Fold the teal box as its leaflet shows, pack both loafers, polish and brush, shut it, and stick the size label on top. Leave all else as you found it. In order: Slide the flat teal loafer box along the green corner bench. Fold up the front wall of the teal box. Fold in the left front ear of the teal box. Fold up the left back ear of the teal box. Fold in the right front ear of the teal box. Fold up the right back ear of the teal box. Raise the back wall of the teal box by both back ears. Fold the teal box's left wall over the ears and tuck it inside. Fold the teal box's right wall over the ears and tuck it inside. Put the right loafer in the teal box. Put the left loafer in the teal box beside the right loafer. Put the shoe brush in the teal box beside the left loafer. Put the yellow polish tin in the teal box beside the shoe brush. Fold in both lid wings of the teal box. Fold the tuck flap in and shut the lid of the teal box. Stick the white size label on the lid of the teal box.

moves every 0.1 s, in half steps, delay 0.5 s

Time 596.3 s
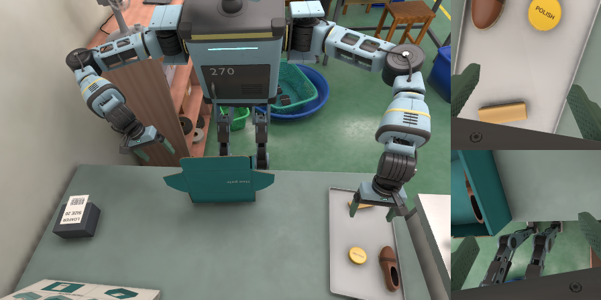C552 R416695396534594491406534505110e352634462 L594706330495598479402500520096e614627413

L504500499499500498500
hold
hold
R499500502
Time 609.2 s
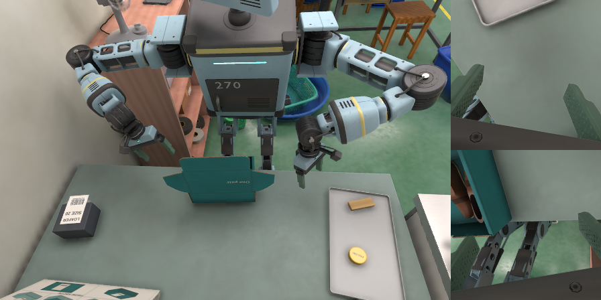C552 R416695396534594491406534505110e354632463 L555707371516597485430500429089e618627390

L539502475500464500500
L540502473500464500500e512496511
L539502475500462500500e506496508
L539502475500462500503e506500508
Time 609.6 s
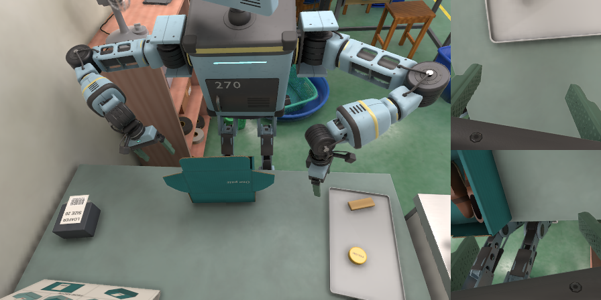C552 R416695396534594491406534505110e354631463 L564707365520597489453500412093e622628394

L539502475500464500500e508502508
L537504477500464500500e507502506
L532502479500468500500
L525500484500476500500
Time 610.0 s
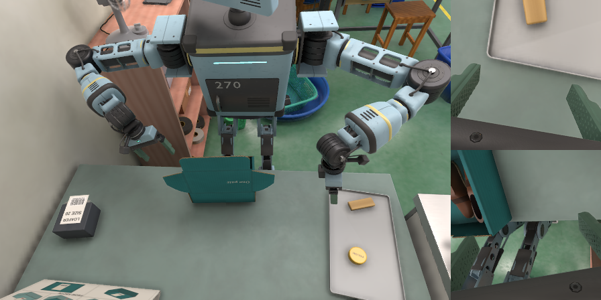C552 R416695396534594491406534505110e354631463 L573708359522597496479500402096e624628396

L513500491
hold
L500500500498500499500
hold
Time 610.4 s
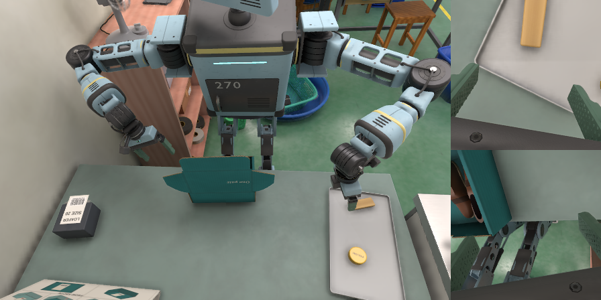C552 R416695396534594491406534505110e354632463 L580709355522597501504500400099e626628398

hold
L519516505500500500486
L539534508500500500463
L555550512
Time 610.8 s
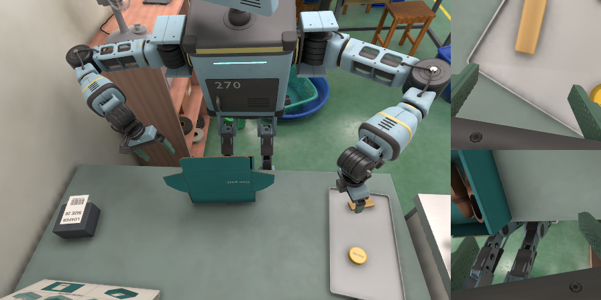C552 R416695396534594491406534505110e354632463 L583709352522597504515500401099e626628398

L561558512500500500471
L551566509
L535568507500500500497e499518502
L520558503
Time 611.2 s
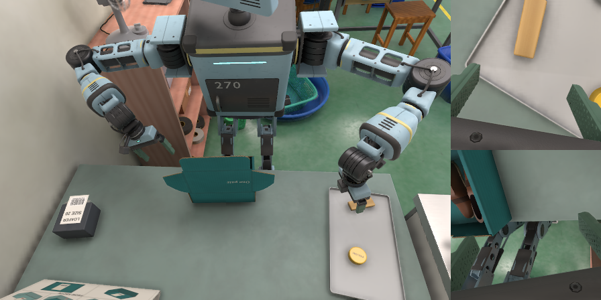C552 R416695396534594491406534505110e354632463 L586711353522597503515500401089e627629399

L510540501
L504522501
L500506500
hold
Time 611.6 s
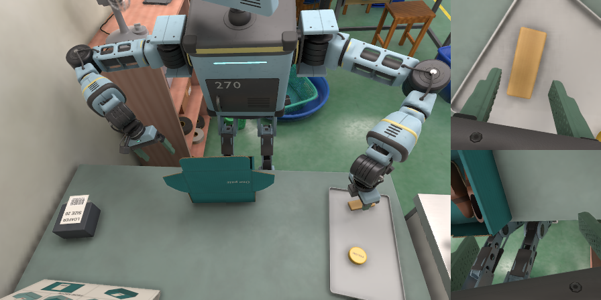C552 R416695396534594491406534505110e354632463 L597722355522597503516500401053e631634405

L500500500500500500460
L500500500500500500460
L500500500500500500460
L500500500500500500467
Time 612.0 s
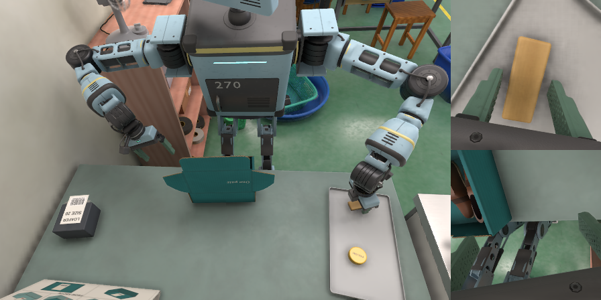C552 R416695396534594491406534505110e354631463 L600732355522597503515500401050e630636404

hold
hold
L500472500
L498444501500502500500
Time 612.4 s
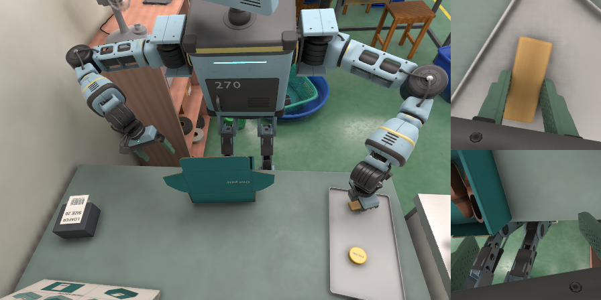C552 R416695396534594491406534505110e354631463 L600732356522597503515500401033e630636404

L483432508500512500500
L467438514500522500500
L456458518501530498500e502482501
L453480521502534499500e496488493
L451492520502538501500e494494490
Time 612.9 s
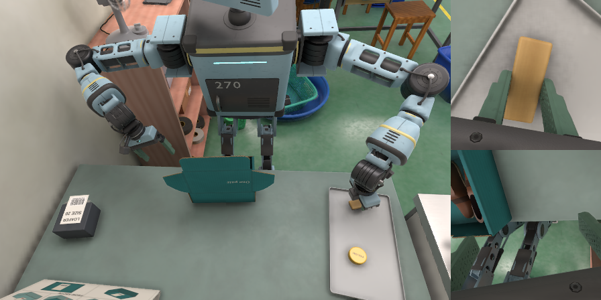C552 R416695396534594491406534505110e354631463 L600728355522597503515500401032e630636404

L449492520500538500500
L449494522500536500500
L449490520500536500500
L451492522500536500500
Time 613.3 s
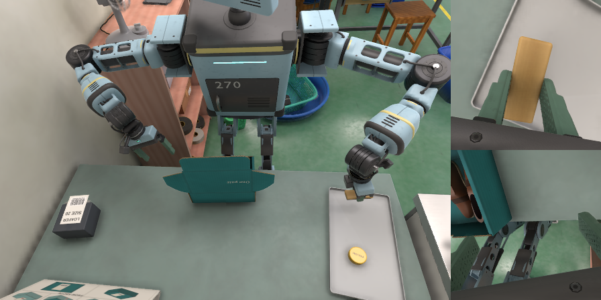C552 R416695396534594491406534505110e354631463 L592717359523597499497500400032e632631407

L449492522500536500500
L449492522500536500500
L449492522500536500500e481492477
L451492522500536500500
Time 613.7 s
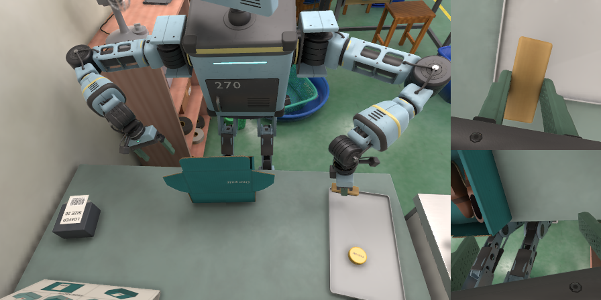C552 R416695396534594491406534505110e354632463 L581715364522597493469500405032e631631404

L449492520500536500500
L449494522502536501500
L449492522500538500500
L449492522500538500500
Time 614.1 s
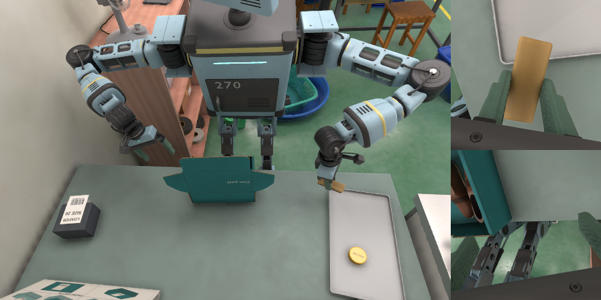C552 R416695396534594491406534505110e354632463 L570713369519597487444500417032e628631401

L448492524500536500500e469492469
L446492523500536500500
L447492521500536500500
L447492521502536501500
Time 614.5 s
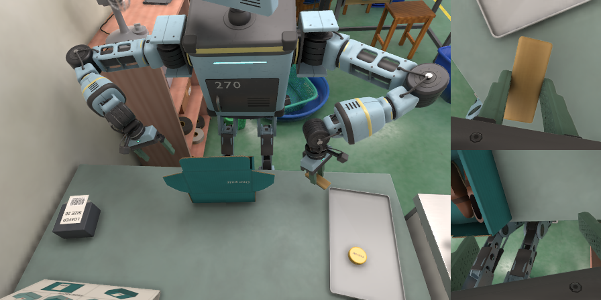C552 R416695396534594491406534505110e354631463 L561712373515597483426500433032e623630395

L446492523502536501500
L439492521500536500500e447490464
L427492518500536500500
L413492510500534500500
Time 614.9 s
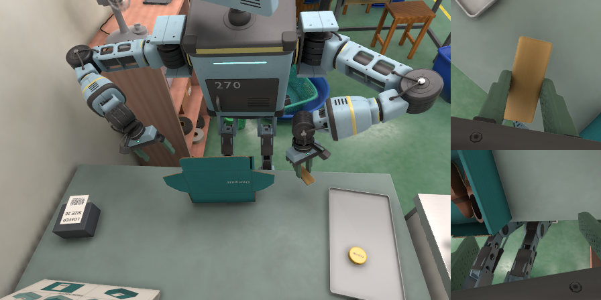C552 R416695396534594491406534505110e354632463 L548710379509597479409500459032e616629389

L400494503499528502500
L396496494499518502500e398500463
L396496486500510500500
L396496479
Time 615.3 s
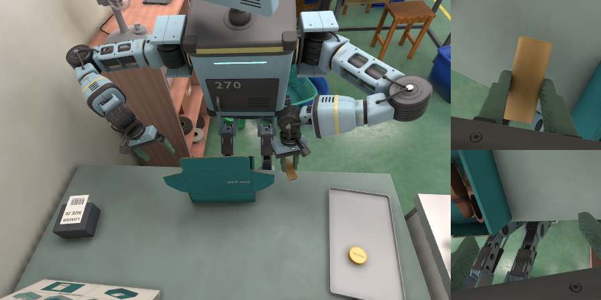C552 R416695396534594491406534505110e354632463 L535708383503597478401500486032e606628382

L396500477
L401510476e409512493
L411524477e418518497
L442556483e446538502
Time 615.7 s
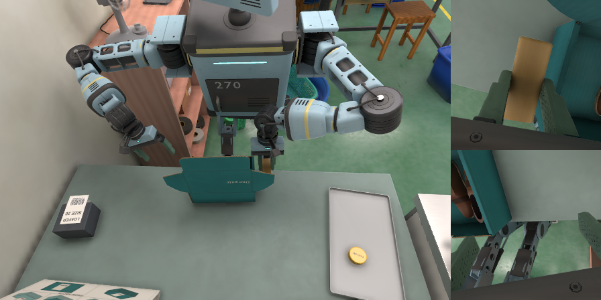C552 R416695396534594491406534505110e354632463 L514707383499597477400500504032e586628373

L478588490e472558503
L498592493499500502500e488556505
L503580495e494548507
L502554494
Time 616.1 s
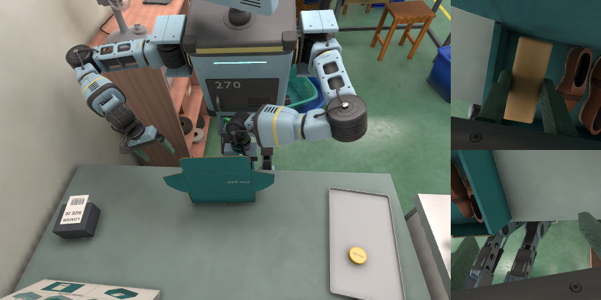C552 R416695396534594491406534505110e354631463 L494707379500597478400501505032e565630369

L501538498500500500513
L501518498
L502506499
hold
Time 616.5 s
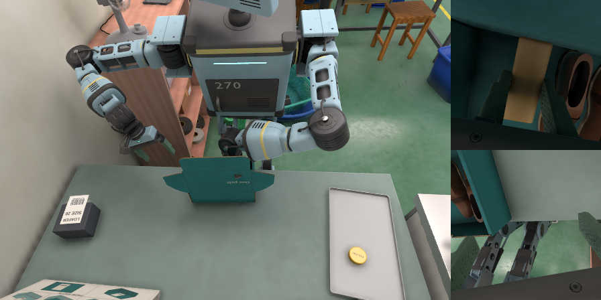C552 R416695396534594491406534505110e354632463 L486725376499597478400500505032e556640370

hold
hold
L499474502
L498444506
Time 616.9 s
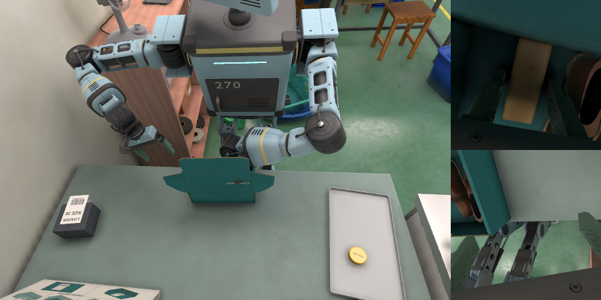C552 R416695396534594491406534505110e354631463 L486732376499597478400500505045e555646371

L499420510e506448491
L506410516500500500505e510440492
L526418519e530446495
L551436519500500500509e550458497
L577464520e570470500
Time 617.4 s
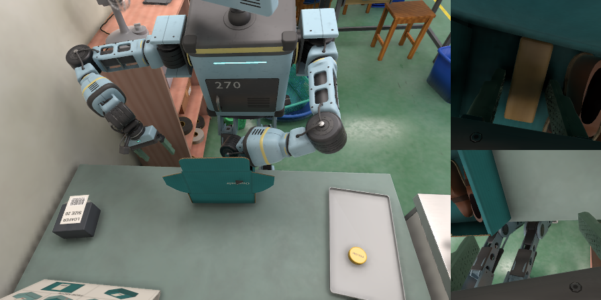C552 R416695396534594491406534505110e354632463 L486732376499597478400500505045e556645371

L594486520500500500509
L599492517
L599494515501500498508
L601494508e600484528
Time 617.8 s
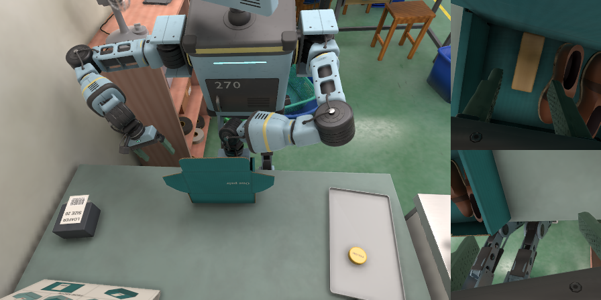C552 R416695396534594491406534505110e354631463 L489712379499597477400500505050e559633369

L600496495501500498506e606480538
L597498477e607484548
L593500460500500500503e603484558
L582504445
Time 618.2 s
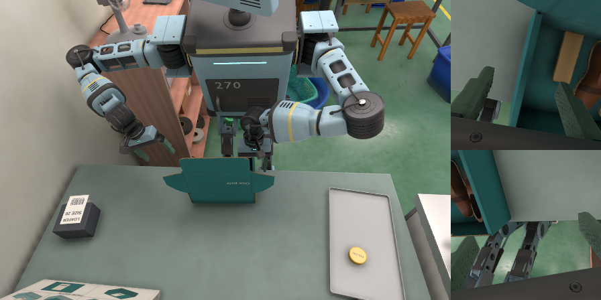C552 R416695396534594491406534505110e354632463 L508707383498597477400499505068e578629370

L575504433501500498503
L570504427
L570502423500500500503
L569504425
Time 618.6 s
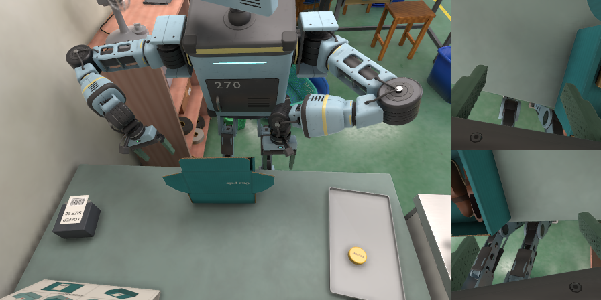C552 R416695396534594491406534505110e354632463 L527706383499597477400500505082e601625379

L569504425e524496527
L569504425
L569504425499500498505
L567506426
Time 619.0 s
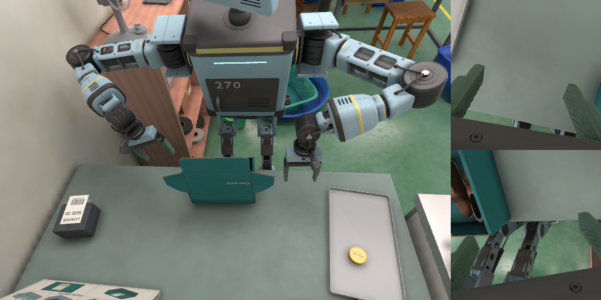C552 R416695396534594491406534505110e354631463 L546706368499597478400500505088e618624390

L567504424500500500500
L567504424
L566504428500500500504e494500492
L554502442
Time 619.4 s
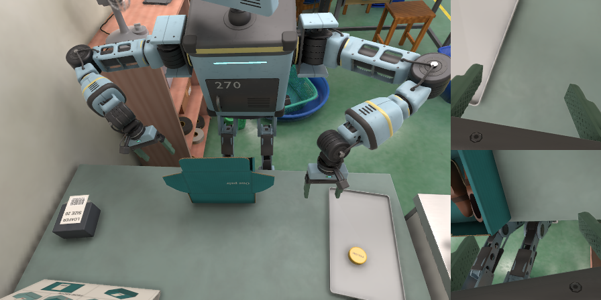C552 R416695396534594491406534505110e354632463 L561707351498597478400499505091e625623397

L538500458
L520500478
hold
hold
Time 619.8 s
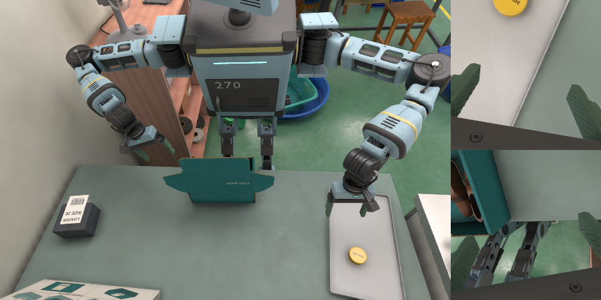C552 R416695396534594491406534505110e354632463 L574708337498598478400500505096e626625399

hold
hold
L498518485500500500492
L496536468500500500480
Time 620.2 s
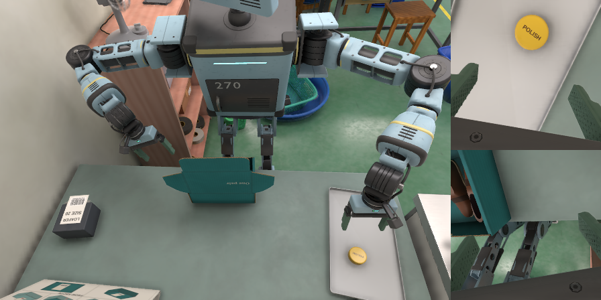C552 R416695396534594491406534505110e354632463 L585709325498597478400500505100e625625397

L495556455
L495564449500500500494
L496568458
L497562472e462532472
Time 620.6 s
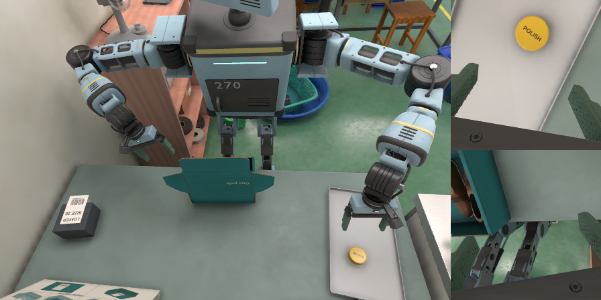C552 R416695396534594491406534505110e354632463 L585709325499597478400500505100e625625397

L500552485
L500538492
L501522498
L501506498500498500497
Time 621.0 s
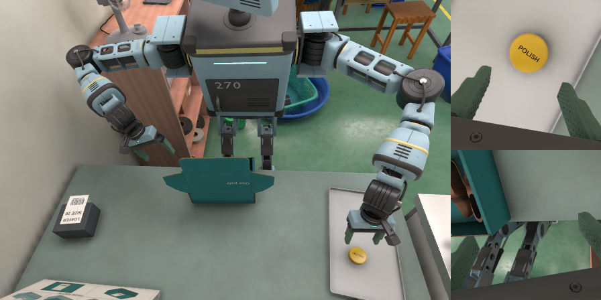C552 R416695396534594491406534505110e354632463 L584720316499598478400500505074e617631389

hold
L500500500500500500460
L500500500500500500460
L500500500500500500460
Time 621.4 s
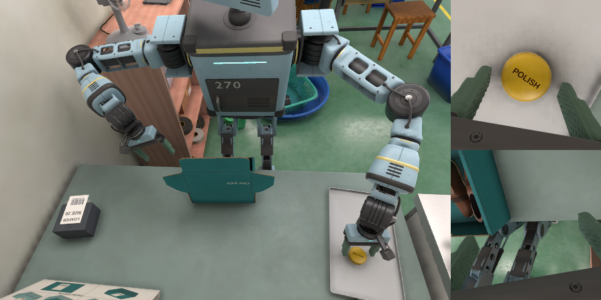C552 R416695396534594491406534505110e354631463 L583731312499598478400500505074e611638385

L500500500500500500490
L500500500500500500490
L500500500500500500490
hold
